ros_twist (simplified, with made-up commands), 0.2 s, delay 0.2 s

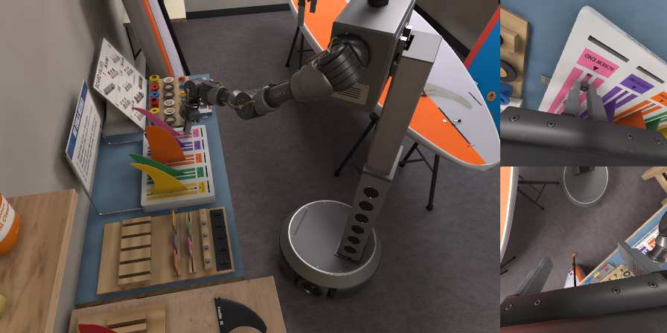R 302 -96 507, 0 0 -100, 0 100 0, 110. L 692 225 49, 17 30 -94, -81 59 4, 12. Base. Camera -126 1166 1105, 32 -60 -73, -89 -46 -1

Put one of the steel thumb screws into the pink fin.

right_twist: {linear: {x: 0.000, y: 0.000, z: 0.000}, angular: {x: 0.00, y: 0.00, z: 0.00}}
right_gripper: {position: 0.110}
left_twist: {linear: {x: 0.000, y: 0.000, z: 0.000}, angular: {x: 0.00, y: 0.00, z: 0.00}}
left_gripper: {position: 0.000}
cmd_vel: {linear: {x: 0.000, y: 0.000}, angular: {z: 0.00}}
